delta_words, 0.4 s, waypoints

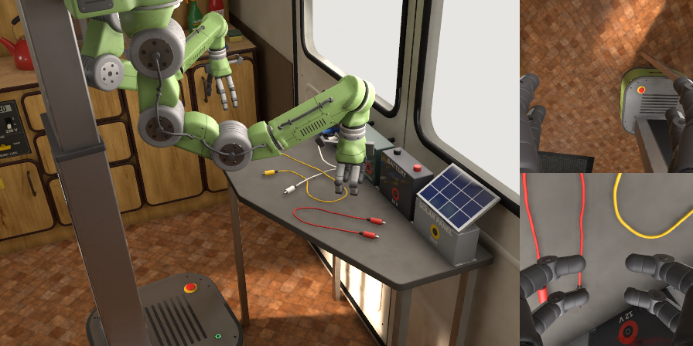R 184 740 1145, -1 100 -1, 34 1 94, 34, tips 19 -25 131, 18 25 131, -18 25 131, -18 -25 131. L -176 728 1745, 0 100 0, 44 0 -90, 126, tips 18 74 147, 18 -74 147, -18 -74 147, -18 74 147. Base. Camera 802, -3 51 86, 100 6 0

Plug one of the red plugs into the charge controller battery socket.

R right 13 down 5 near 50 cw 5 close 1t500500500i500500500m500501500r500500500 L right 0 tipaway 0 B500500500
